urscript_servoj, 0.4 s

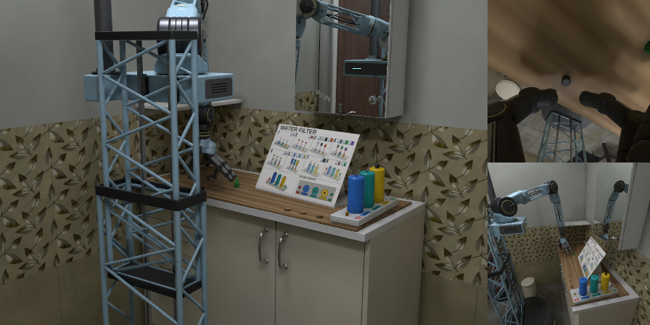R joints -36 68 -5 105 28 9 70, 549 301 917, -1 -1 -100, 43 -90 0, 29, tips 0 -27 158, 30 125 157, 0 25 160, -30 125 157. Torso joints 855. Base. Camera -1356 -1179 1493, 81 54 -20, 56 -83 0
servoj([-0.6224, 1.1790, -0.0809, 1.8410, 0.4973, 0.1529, 1.2245])
rq_move(206)
set_thumb([0.000, -0.027, 0.158])
set_index([0.030, 0.125, 0.157])
set_middle([0.000, 0.025, 0.160])
set_ring([-0.030, 0.125, 0.157])
set_torso([0.855])
set_base([0.000, 0.000, 0.0000])

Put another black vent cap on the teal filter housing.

servoj([-0.6272, 1.1919, -0.0769, 1.8277, 0.5023, 0.1486, 1.2263])
rq_move(207)
set_thumb([0.000, -0.028, 0.158])
set_torso([0.856])
set_base([0.000, 0.000, 0.0002])
